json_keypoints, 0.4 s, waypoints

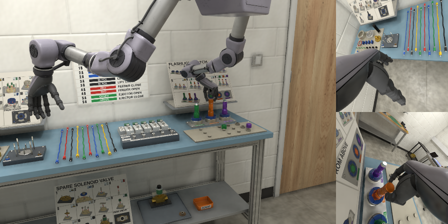R 346 -466 1010, 0 0 -100, -92 -39 0, 17, tips 15 24 124, 22 68 126, 5 45 63, -12 43 56, -28 40 51. L 492 451 1140, -37 -5 -93, -93 -7 37, 96, tips 15 12 123, 26 -105 124, 5 -106 125, -16 -106 122, -40 -102 103. Base. Camera -441 945 1402, 60 -75 -28, -79 -61 -3
{"right": {"points": [346.3, -466.3, 1129.8, 363.2, -458.7, 1009.8, 329.2, -473.1, 1009.8], "thumb": [14.7, 24.4, 124.2], "index": [22.3, 67.9, 125.6], "middle": [5.0, 44.7, 62.7], "ring": [-11.8, 43.1, 56.0], "little": [-27.8, 40.3, 51.0]}, "left": {"points": [535.9, 456.7, 1252.0, 438.2, 446.7, 1161.9, 545.6, 455.2, 1119.1], "thumb": [15.0, 12.0, 123.1], "index": [25.9, -105.4, 124.4], "middle": [5.0, -106.2, 125.3], "ring": [-16.1, -106.3, 121.7], "little": [-39.7, -102.0, 103.2]}, "base": [0.0, 0.0, 0.000]}

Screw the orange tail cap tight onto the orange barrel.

{"right": {"points": [342.4, -469.2, 1128.9, 350.7, -448.5, 1009.1, 334.7, -488.2, 1008.8], "thumb": [14.7, 19.7, 124.2], "index": [22.3, 72.6, 125.7], "middle": [5.0, 43.6, 71.8], "ring": [-11.7, 41.2, 63.4], "little": [-27.6, 38.4, 58.1]}, "left": {"points": [535.6, 456.8, 1251.9, 437.9, 446.8, 1161.8, 545.3, 455.4, 1119.0]}, "base": [-0.1, 0.1, 0.000]}
